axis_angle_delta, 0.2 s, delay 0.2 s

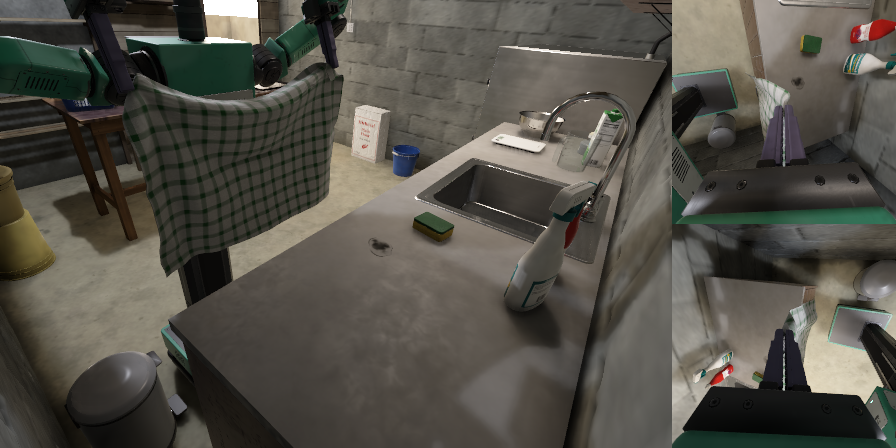R 352 -294 1307, 37 0 -93, -93 1 -37, 2. L 351 182 1308, 37 0 -93, 93 0 37, 2. Camera 923 -504 1411, -52 67 -53, 77 64 5

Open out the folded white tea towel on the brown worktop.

right position: 0.0 0.0 0.0; gripper: 0.4
left position: 0.0 0.0 0.0; gripper: 0.5
